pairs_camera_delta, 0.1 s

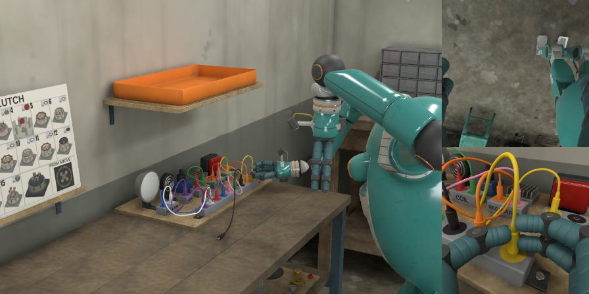R 109 91 2279, -99 7 11, 8 -37 92, 3, tips 0 -12 130, 12 8 130, -12 8 132. L 229 63 1393, 0 96 26, 25 -26 93, 126, tips 0 75 145, 12 -74 147, -12 -74 147. Base. Camera 752, 0 -96 -26

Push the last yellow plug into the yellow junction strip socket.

R: position x=+2 y=+12 z=+3 rotation rx=-0.3 ry=+0.2 rz=-0.8 grip=-3 thumb thumb_x=+0 thumb_y=+22 thumb_z=-17 index index_x=+0 index_y=-16 index_z=-10 middle middle_x=+0 middle_y=-21 middle_z=-14 | L: position x=-1 y=-1 z=+1 rotation rx=-0.1 ry=+0.0 rz=+0.0 | base forward=+0 left=+0 turn_left=+0.0
